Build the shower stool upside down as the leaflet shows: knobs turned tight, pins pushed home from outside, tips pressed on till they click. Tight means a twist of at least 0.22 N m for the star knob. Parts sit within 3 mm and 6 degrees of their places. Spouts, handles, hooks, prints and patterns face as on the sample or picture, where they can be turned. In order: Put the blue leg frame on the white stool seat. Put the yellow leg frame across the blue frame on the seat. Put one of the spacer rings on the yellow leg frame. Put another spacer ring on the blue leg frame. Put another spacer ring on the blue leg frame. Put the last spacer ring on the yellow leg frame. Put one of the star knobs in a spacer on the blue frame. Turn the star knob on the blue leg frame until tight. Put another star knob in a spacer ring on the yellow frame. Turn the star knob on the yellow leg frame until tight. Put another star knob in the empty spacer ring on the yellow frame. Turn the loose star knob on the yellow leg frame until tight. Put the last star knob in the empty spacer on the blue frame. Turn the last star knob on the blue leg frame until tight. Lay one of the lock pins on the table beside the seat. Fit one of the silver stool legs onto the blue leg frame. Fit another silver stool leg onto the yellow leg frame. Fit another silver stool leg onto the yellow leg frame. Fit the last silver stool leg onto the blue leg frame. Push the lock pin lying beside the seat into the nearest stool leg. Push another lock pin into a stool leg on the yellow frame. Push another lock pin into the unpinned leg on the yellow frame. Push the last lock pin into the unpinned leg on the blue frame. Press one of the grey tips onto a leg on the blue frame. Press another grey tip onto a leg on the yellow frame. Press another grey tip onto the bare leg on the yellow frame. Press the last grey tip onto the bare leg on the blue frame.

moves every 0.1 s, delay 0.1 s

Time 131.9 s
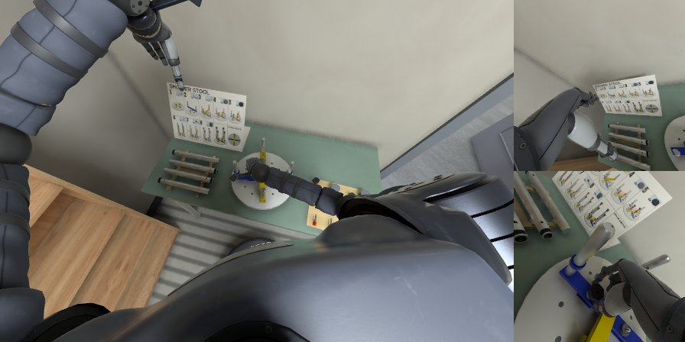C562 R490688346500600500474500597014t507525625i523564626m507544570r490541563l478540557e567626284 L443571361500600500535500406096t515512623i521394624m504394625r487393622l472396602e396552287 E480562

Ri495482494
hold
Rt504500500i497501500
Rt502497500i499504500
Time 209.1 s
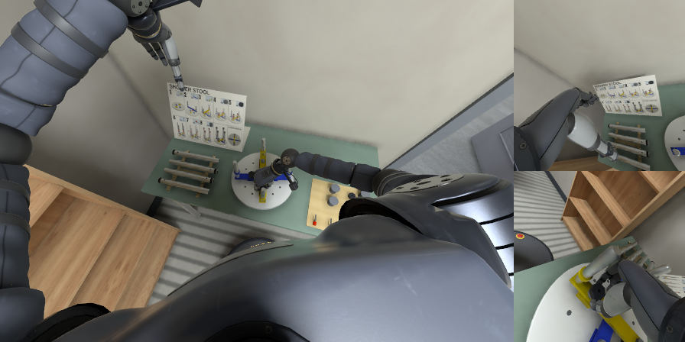C562 R504684325500600500403500474016t515525625i515568625m506545569r490541562l478540556e590610297 L443571361500600500535500406096t515512623i521394624m504394625r487393622l472396602e396552287 E480562

Rt500497499
Rt495499500i505502500
Rt488502500i511499500
Rt484506500i516494500
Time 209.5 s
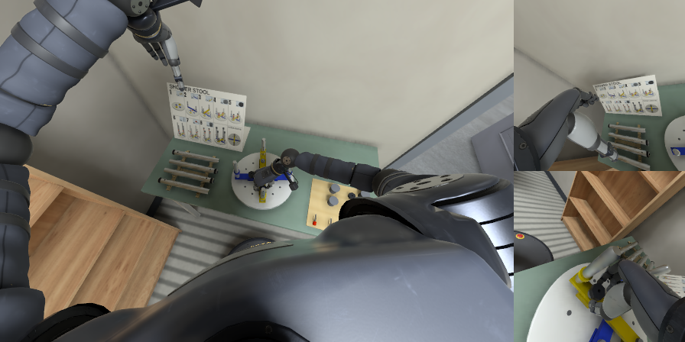C562 R504684325500600500403500474021t514522624i516571625m506545569r490541562l478540556e590610297 L443571361500600500535500406096t515512623i521394624m504394625r487393622l472396602e396552287 E480562

Rt485508500i514492500
Rt495510500i506490499
Rt505514499i496487497
Rt513517498i490483495
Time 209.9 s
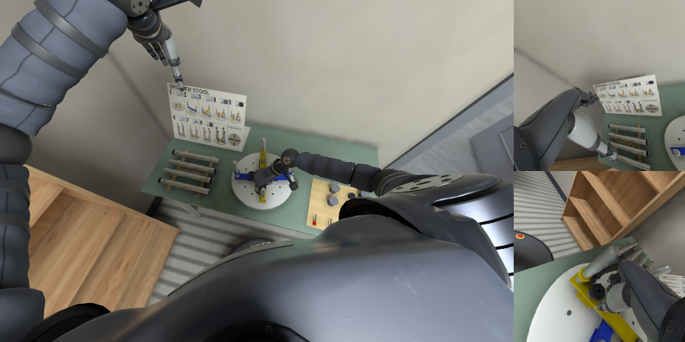C562 R504684325500600500403500474007t497531625i533562625m506545569r490541562l478540556e590610297 L443571361500600500535500406096t515512623i521394624m504394625r487393622l472396602e396552287 E480562

Rt516512499
Ri492486496
Rt516512498i493486495
Rt515514497i492486494
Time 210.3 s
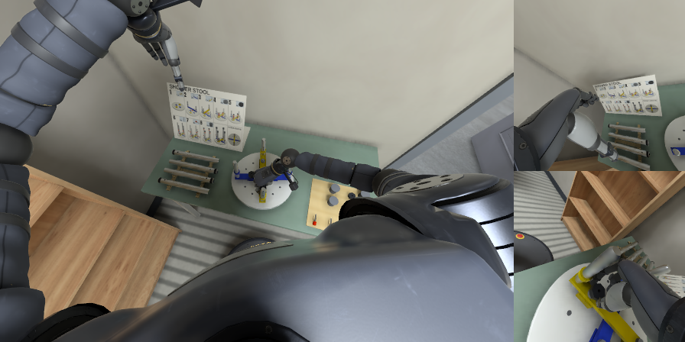C562 R504684325500600500403500474008t501531625i529562626m506545569r490541562l478540556e590610297 L443571361500600500535500406096t515512623i521394624m504394625r487393622l472396602e396552287 E480562

Rt516515496i492485494
Rt516516495i492485493
Rt516518494i493483493
Ri494482494
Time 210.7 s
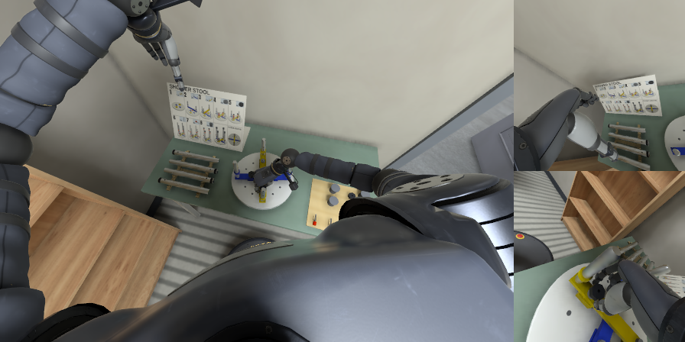C562 R503684325500600500403500474013t505527625i524566626m506545569r490541562l478540556e590610297 L443571361500600500535500406096t515512623i521394624m504394625r487393622l472396602e396552287 E480562

Rt512520494i496481494
Rt503501499i496500500
Rt501498499i499502500
Rt499496499i500504499
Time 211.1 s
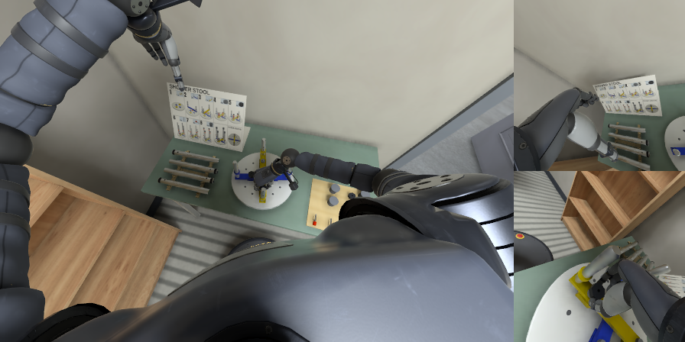C562 R504684325500600500403500474016t516525625i515568626m506545569r490541562l478540556e590610297 L443571361500600500535500406096t515512623i521394624m504394625r487393622l472396602e396552287 E480562

Rt497498499i503503499
Rt491500500i509500500
Rt485504500i514496500
Rt484508500i515492500
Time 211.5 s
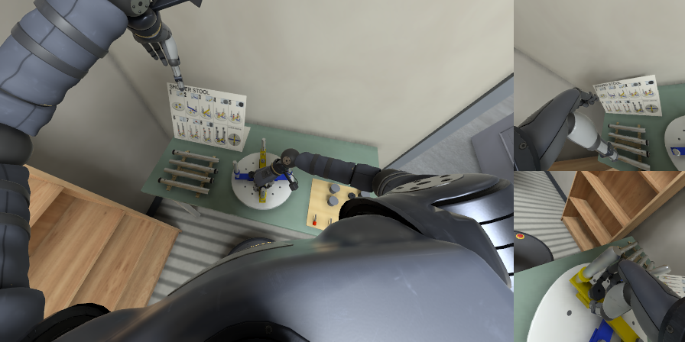C562 R504684325500600500403500474021t509522624i521571625m506545569r490541562l478540556e590610297 L443571361500600500535500406096t515512623i521394624m504394625r487393622l472396602e396552287 E480562

Rt491509500i509491500
Rt501512500i500489499
Rt511516499i493484496
Rt514517497i491483494
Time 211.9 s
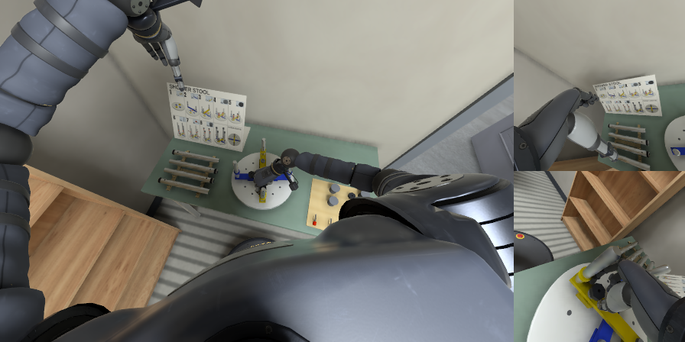C562 R504684325500600500403500474006t498532624i532561625m506545569r490541562l478540556e590610297 L443571361500600500535500406096t515512623i521394624m504394625r487393622l472396602e396552287 E480562

Rt516511499i492487495
Ri491487495
Rt515511498
Rt515514496i492486494
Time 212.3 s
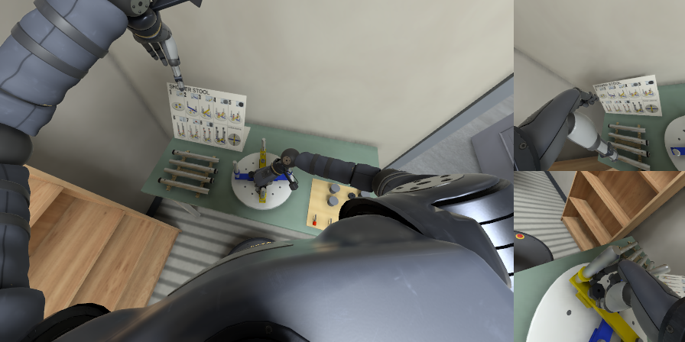C562 R503684325500600500403500474008t503530625i529562626m506545569r490541562l478540556e590610297 L443571361500600500535500406096t515512623i521394624m504394625r487393622l472396602e396552287 E480562

Rt514515495i492485494
Rt514517494
Rt513518494i493484494
Rt512519494
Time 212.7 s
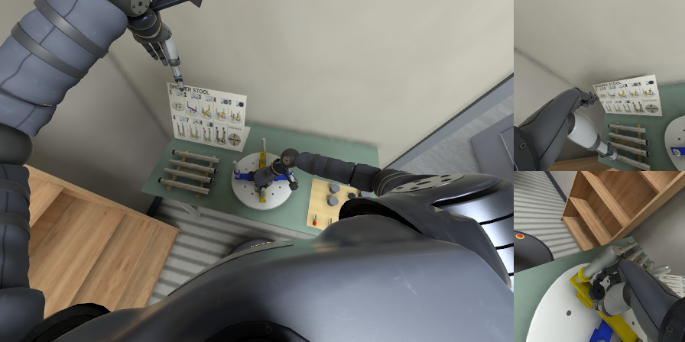C562 R503684325500600500403500474013t509527625i522565626m506545569r490541562l478540556e590610297 L443571361500600500535500406096t515512623i521394624m504394625r487393622l472396602e396552287 E480562

hold
Rt502499500i498502500
Rt500496499i499505500
Rt498496499i500505500
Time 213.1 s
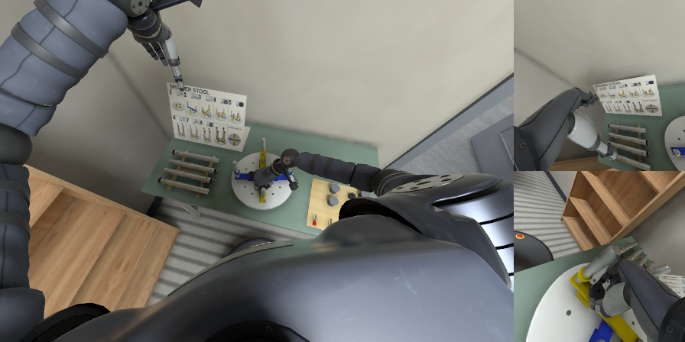C562 R504684325500600500403500474017t515525625i516568626m506545569r490541562l478540556e590610297 L443571361500600500535500406096t515512623i521394624m504394625r487393622l472396602e396552287 E480562

Rt494498500i506502500
Rt487502500i512498500
Rt484507500i516493500
Rt487509500i512492500
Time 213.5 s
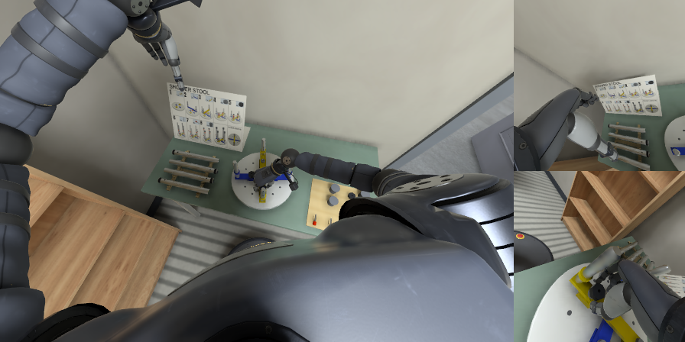C562 R504684325500600500403500474021t509522625i522571626m506545569r490541562l478540556e590610297 L443571361500600500535500406096t515512623i521394624m504394625r487393622l472396602e396552287 E480562

Rt497511500i504490499
Rt508515499i495486497
Rt513517497i490483494
Rt516511499i492487495
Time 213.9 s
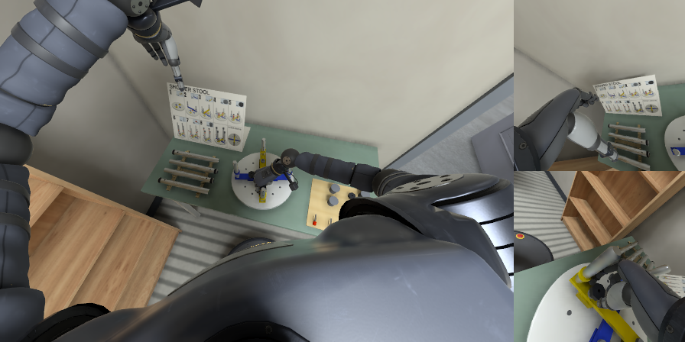C562 R504684325500600500403500474004t499533625i531560625m506545569r490541562l478540556e590610297 L443571361500600500535500406096t515512623i521394624m504394625r487393622l472396602e396552287 E480562

Ri492487495
Rt515511498
Rt515513496i492486494
Rt515514496i492486494
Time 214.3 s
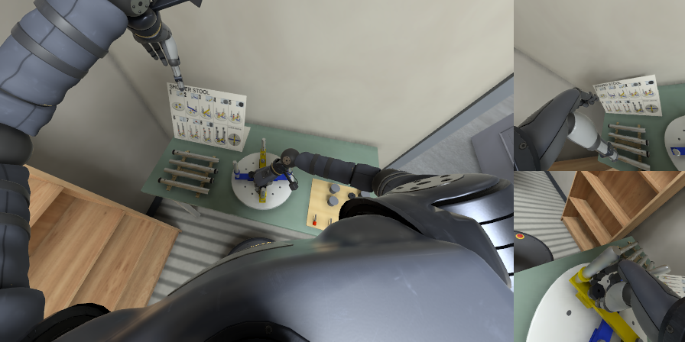C562 R504684325500600500403500474008t503530625i528562626m506545569r490541562l478540556e590610297 L443571361500600500535500406096t515512623i521394624m504394625r487393622l472396602e396552287 E480562

Rt515516495i492485494
Rt514517495i493484494
Rt513519494i495483494
hold
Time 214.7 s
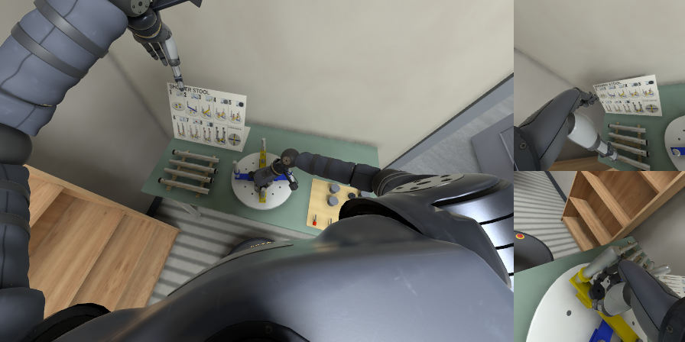C562 R503684325500600500403500474014t511526625i519566626m506545569r490541562l478540556e590610297 L443571361500600500535500406096t515512623i521394624m504394625r487393622l472396602e396552287 E480562

Rt503500499i497501500
Rt501497499i499504500
Rt500496499i499505500
R500501500t496498499i503503499
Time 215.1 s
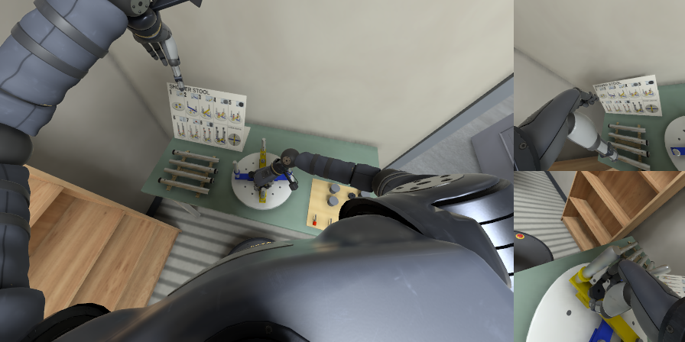C562 R504684325500600500403500474018t515524625i515569626m506545569r490541562l478540556e590610297 L443571361500600500535500406096t515512623i521394624m504394625r487393622l472396602e396552287 E480562

Rt490501500i510500500
Rt484506500i515495500
Rt485508500i515492500
Rt492510500i507491499
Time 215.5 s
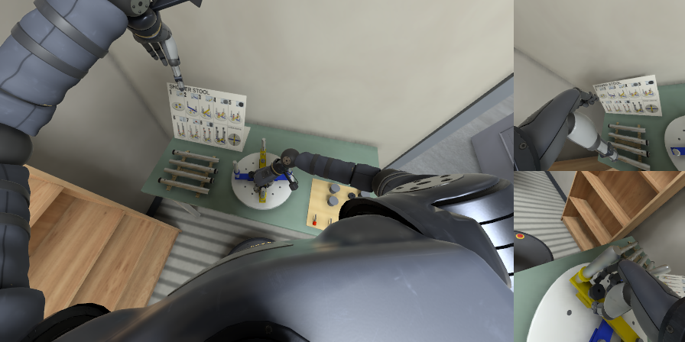C562 R504684325500600500403500474017t502525624i528569626m506545569r490541562l478540556e590610297 L443571361500600500535500406096t515512623i521394624m504394625r487393622l472396602e396552287 E480562

Rt504513500i498488498
Rt512517499i492484496
Rt514516498i491483495
Rt515511499i492486496
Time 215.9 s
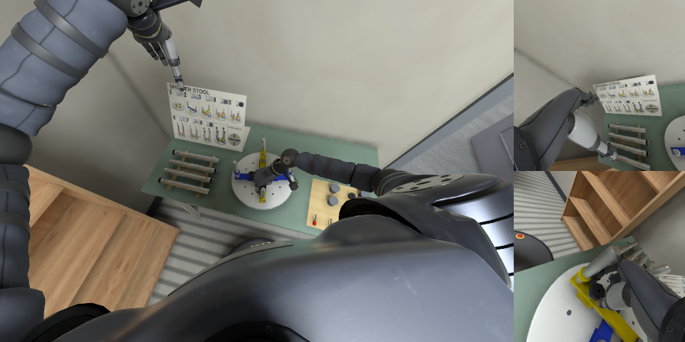C562 R504684325500600500403500474005t499533625i531561625m506545569r490541562l478540556e590610297 L443571361500600500535500406096t515512623i521394624m504394625r487393622l472396602e396552287 E480562

Rt516511498i492487495
Rt516512497i492486494
Rt516514496i492486494
Rt516515495i492485493
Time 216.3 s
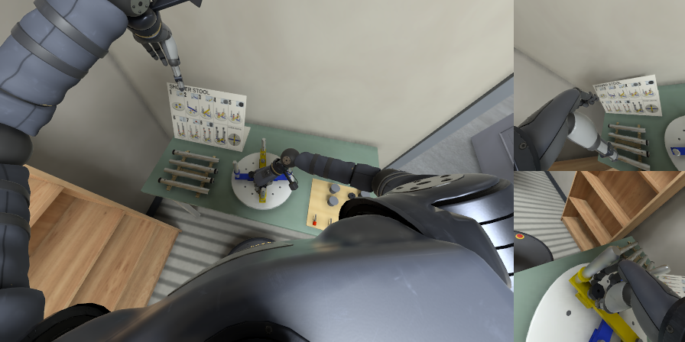C562 R503684325500600500403500474010t503529625i527563626m506545569r490541562l478540556e590610297 L443571361500600500535500406096t515512623i521394624m504394625r487393622l472396602e396552287 E480562

Ri492485493
Rt515518494i494483494
Ri496482494
hold
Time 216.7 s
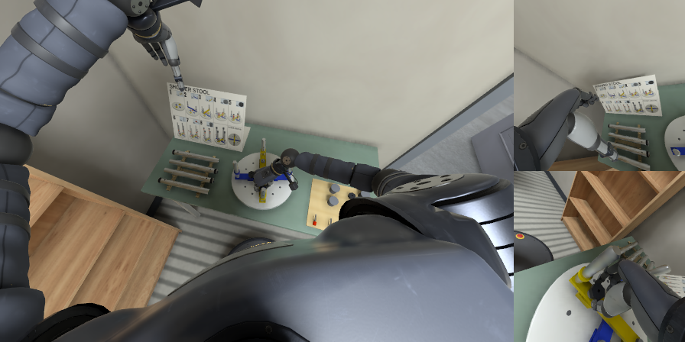C562 R503684325500600500403500474016t512525625i518567626m506545569r490541562l478540556e590610297 L443571361500600500535500406096t515512623i521394624m504394625r487393622l472396602e396552287 E480562

Rt503499499i497502500
Rt501497499i499505500
Rt499497500i501504500
R500501499t493500500i507501500
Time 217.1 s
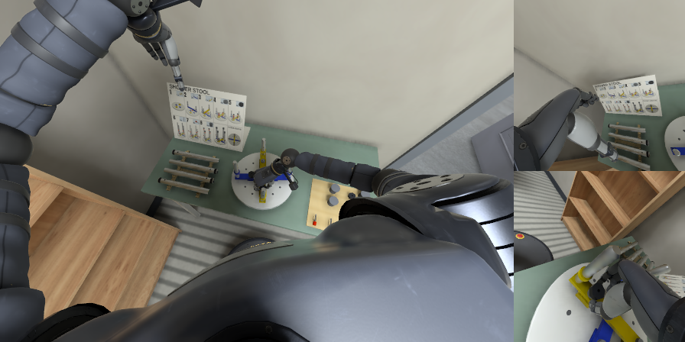C562 R504684325500600500403500474021t514522624i515571626m506545569r490541562l478540556e590610297 L443571361500600500535500406096t515512623i521394624m504394625r487393622l472396602e396552287 E480562

Rt486504500i513497500
Rt484508500i516493500
Rt489509500i511492500
Rt499511500i502489499
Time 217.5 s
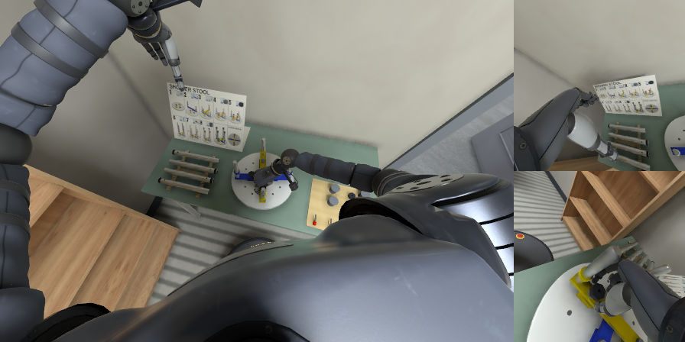C562 R504685325500600500403500474012t498528625i532565626m506545569r490541562l478540556e590610297 L443571361500600500535500406096t515512623i521394624m504394625r487393622l472396602e396552287 E480562

Rt509515498i493485496
Rt514517497i491483494
Rt516512499i492486495
Rt516512499i492486495
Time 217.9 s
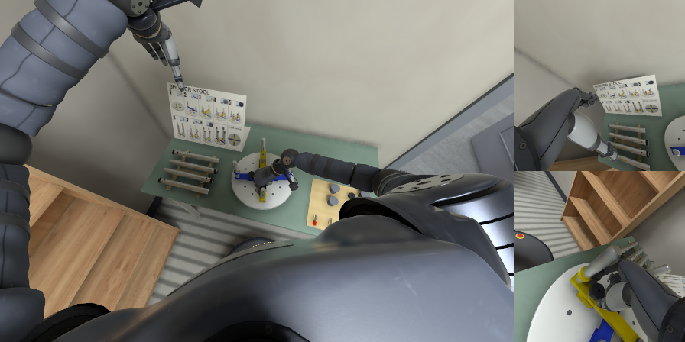C562 R504685325500600500403500474006t500532624i531561625m506545569r490541562l478540556e590610297 L443571361500600500535500406096t515512623i521394624m504394625r487393622l472396602e396552287 E480562

Rt515512498i491486495
Rt516513497i491486494
Rt516515495i492485493
Rt516517494i492484493
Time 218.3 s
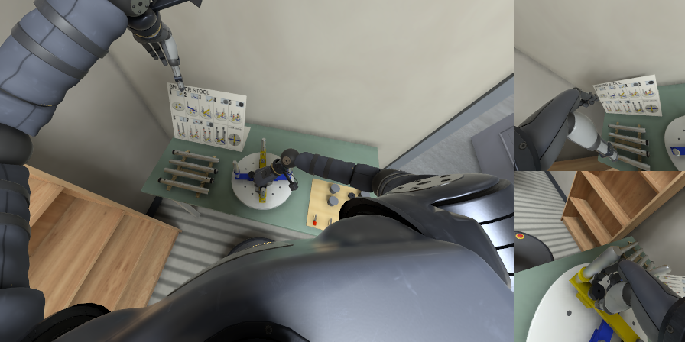C562 R503685325500600500403500474012t504528625i525565626m506545569r490541562l478540556e590610297 L443571361500600500535500406096t515512623i521394624m504394625r487393622l472396602e396552287 E480562

Rt515518494
Rt514520494i495482494
hold
Rt502500500i497501500
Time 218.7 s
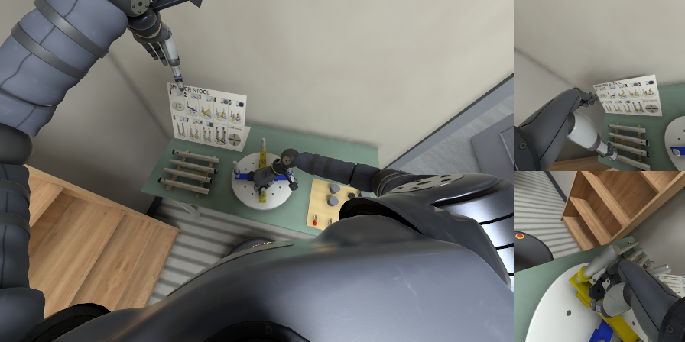C562 R503685325500600500403500474016t515525625i516567626m506545569r490541562l478540556e590610297 L443571361500600500535500406096t515512623i521394624m504394625r487393622l472396602e396552287 E480562

Rt500497499i499504500
Rt499496499
Rt495498499i505502499
Rt488502500i511499500
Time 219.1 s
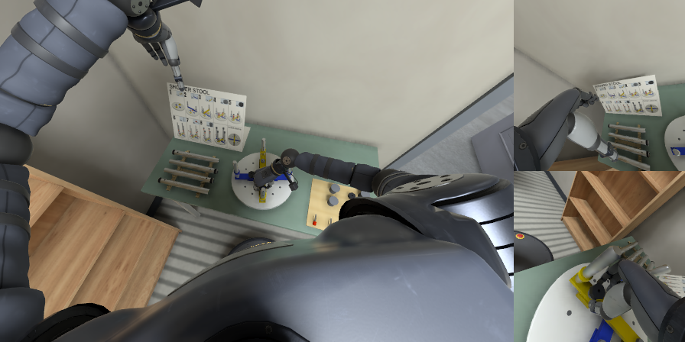C562 R503685325500600500403500474021t514522624i516571625m506545569r490541562l478540556e590610297 L443571361500600500535500406096t515512623i521394624m504394625r487393622l472396602e396552287 E480562

Rt484506500i516494500
Rt485509500i514492500
Rt495510500i506490499
Rt505514499i496487497
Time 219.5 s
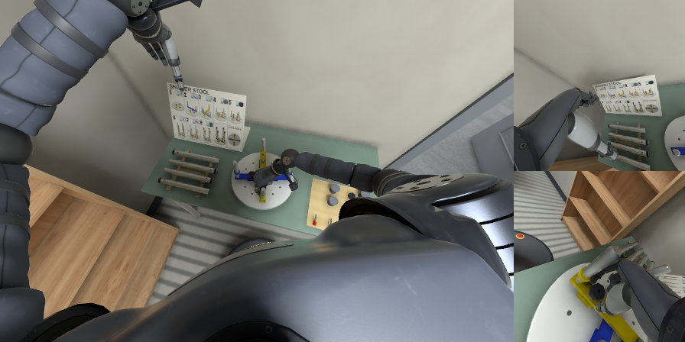C562 R504685325500600500403500474009t497530624i533563625m506545569r490541562l478540556e590610297 L443571361500600500535500406096t515512623i521394624m504394625r487393622l472396602e396552287 E480562

Rt513517498i491483495
Rt516512499i491486496
Ri492487496
Rt515511498i492487495
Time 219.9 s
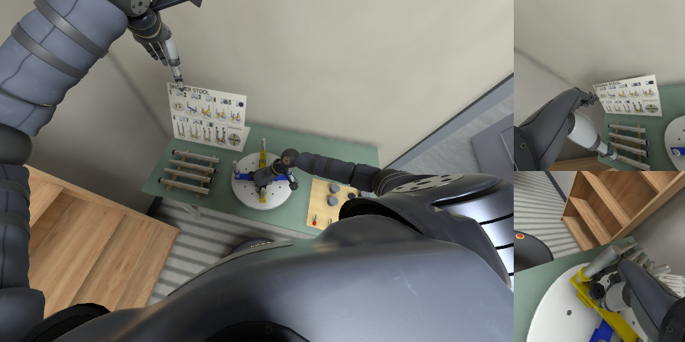C562 R503684325500600500403500474007t502531625i529562626m506545569r490541562l478540556e590610297 L443571361500600500535500406096t515512623i521394624m504394625r487393622l472396602e396552287 E480562

Rt514513497i492486494
Rt514515496
Rt514516495i492485494
Rt514518494
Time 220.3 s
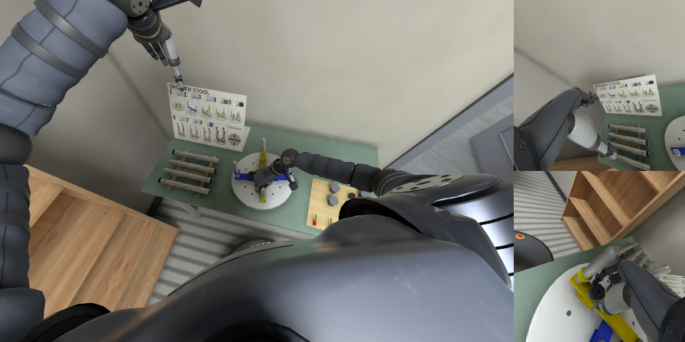C562 R503684325500600500403500474012t507528625i524565626m506545569r490541562l478540556e590610297 L443571361500600500535500406096t515512623i521394624m504394625r487393622l472396602e396552287 E480562

Rt513519494i494483494
Rt511520493i497483494
Rt503500499i496501500
Rt501498499i499504500
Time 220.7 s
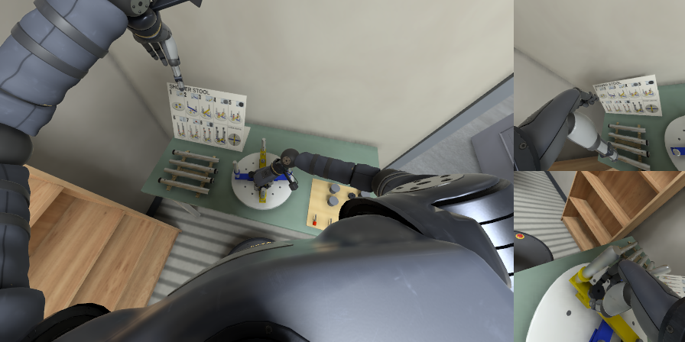C562 R504685325500600500403500474016t515525625i515567625m506545569r490541562l478540556e590610297 L443571361500600500535500406096t515512623i521394624m504394625r487393622l472396602e396552287 E480562

Rt500496500i500505500
Rt497497500i503503500
R500501500t491500500i509501500
Rt485504500i515496500
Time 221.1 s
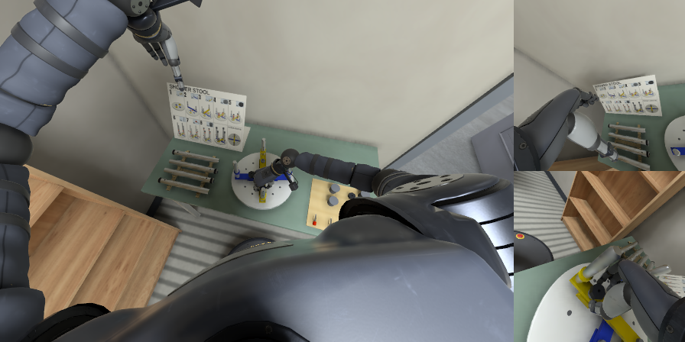C562 R504685325500600500403500474021t512522625i518571626m506545569r490541562l478540556e590610297 L443571361500600500535500406096t515512623i521394624m504394625r487393622l472396602e396552287 E480562

Rt484508500i515492500
Rt491509499i509491499
Rt501513499i499489498
Rt510516499i492485496
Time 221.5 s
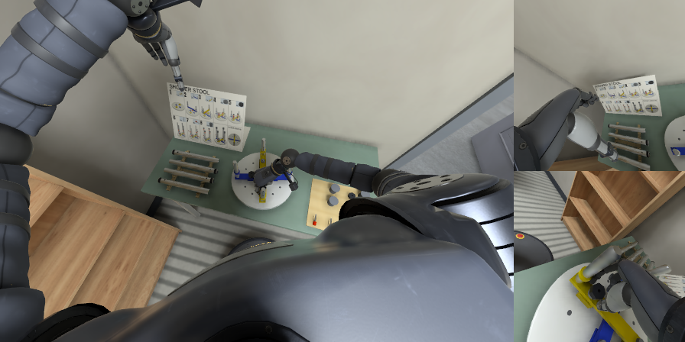C562 R504685325500600500403500474006t498532624i532561625m506545569r490541562l478540556e590610297 L443571361500600500535500406096t515512623i521394624m504394625r487393622l472396602e396552287 E480562

Rt513517498i490483495
Rt515511499i492487496
Rt516511498i493487495
Ri493487494
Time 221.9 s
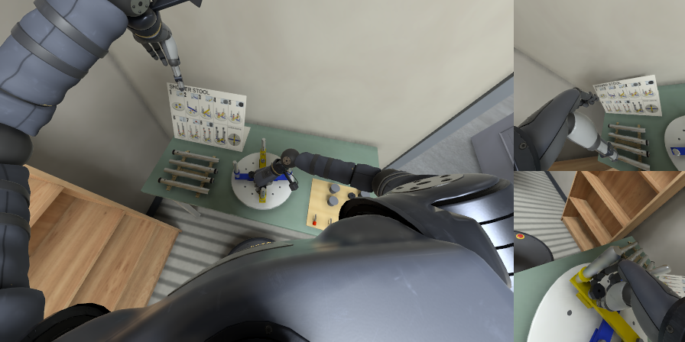C562 R503684325500600500403500474007t502531625i528562626m506545569r490541562l478540556e590610297 L443571361500600500535500406096t515512623i521394624m504394625r487393622l472396602e396552287 E480562

Rt515514496i493486494
Rt515515495i493485494
Rt515517495i494484494
Rt514518494i494484494
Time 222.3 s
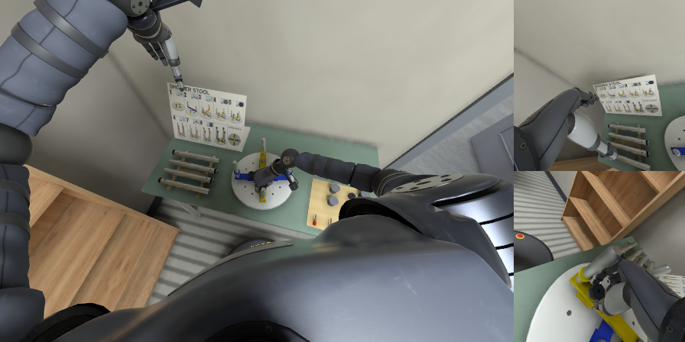C562 R503685325500600500403500474013t508527625i522565626m506545569r490541562l478540556e590610297 L443571361500600500535500406096t515512623i521394624m504394625r487393622l472396602e396552287 E480562

hold
Rt510520493i497482494
Rt502499499i497502499
Rt501496500i499505500
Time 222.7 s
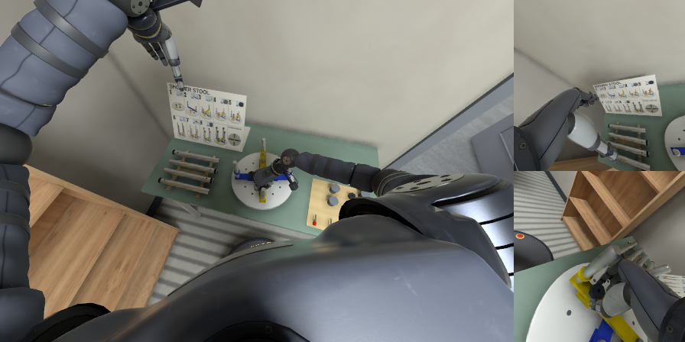C562 R504685325500600500403500474016t515525625i515567625m506545569r490541562l478540556e590610297 L443571361500600500535500406096t515512623i521394624m504394625r487393622l472396602e396552287 E480562

Rt499496500i501505500
Rt494499500i507502500
Rt487503500i513498500
Rt484507500i516493500
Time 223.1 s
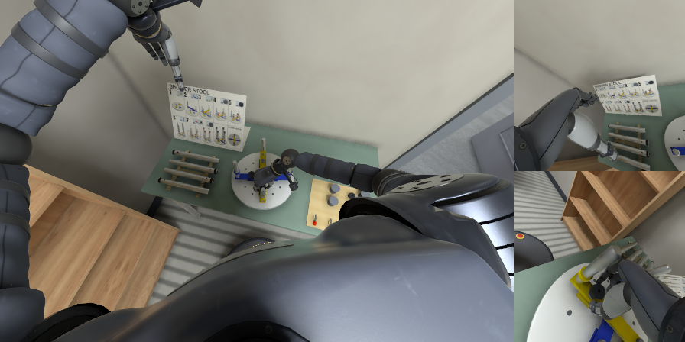C562 R504685325500600500403500474021t511522625i519571625m506545569r490541562l478540556e590610297 L443571361500600500535500406096t515512623i521394624m504394625r487393622l472396602e396552287 E480562

Rt487509500i511491500
Rt497511499i503490499
Rt508515499i495486497
Rt513517498i491483495
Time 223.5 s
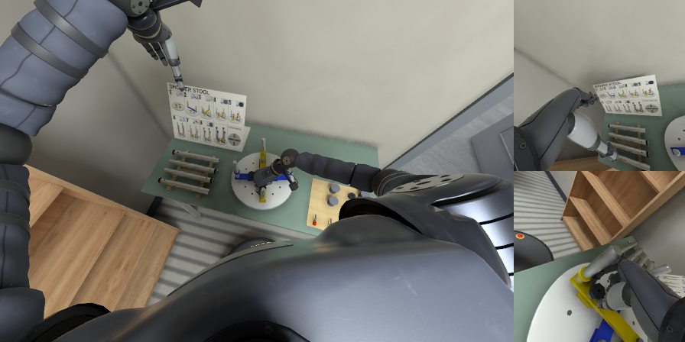C562 R504685325500600500403500474006t498532625i532562625m506545569r490541562l478540556e590610297 L443571361500600500535500406096t515512623i521394624m504394625r487393622l472396602e396552287 E480562

Rt516511499i492486496
Ri492486495
Rt516512498i492486495
Rt515513497i491486494
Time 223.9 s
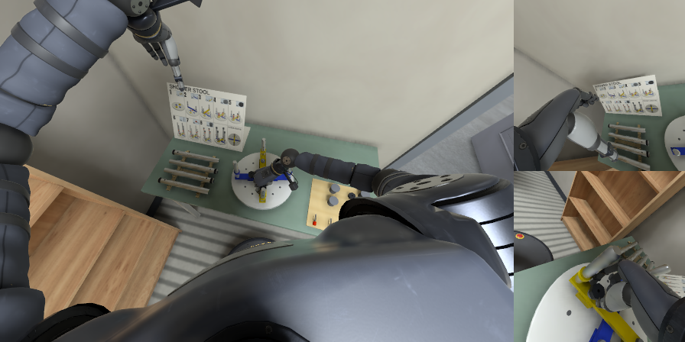C562 R503685325500600500403500474008t502531625i529562626m506545569r490541562l478540556e590610297 L443571361500600500535500406096t515512623i521394624m504394625r487393622l472396602e396552287 E480562

Rt515514495
Rt516516494i492485493
Rt515518494
Rt514519494i495483494
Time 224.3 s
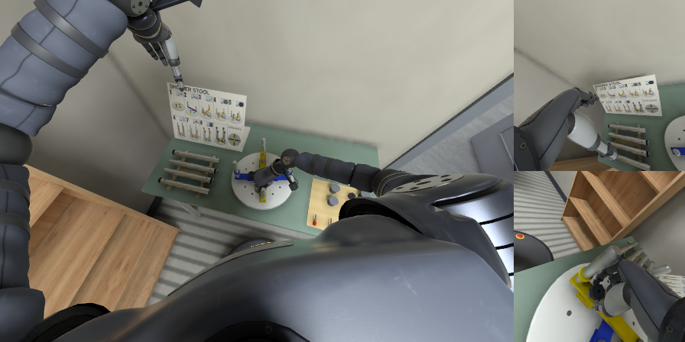C562 R504685325500600500403500474015t509526625i521566626m506545569r490541562l478540556e590610297 L443571361500600500535500406096t515512623i521394624m504394625r487393622l472396602e396552287 E480562

Rt512520494i497482494
Rt504501500i495501500
Rt502498500i497503500
Rt501497499i499504499
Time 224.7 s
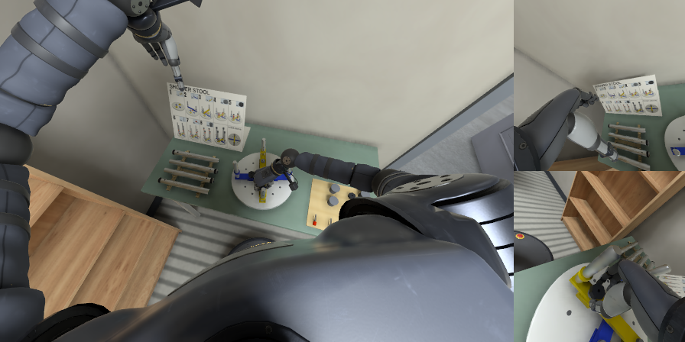C562 R504685325500600500403500474018t514524625i515569626m506545569r490541562l478540556e590610297 L443571361500600500535500406096t515512623i521394624m504394625r487393622l472396602e396552287 E480562

Rt497498499i504503499
Rt490501500i510500500
Rt484505500i515495500
Rt485508500i515492500
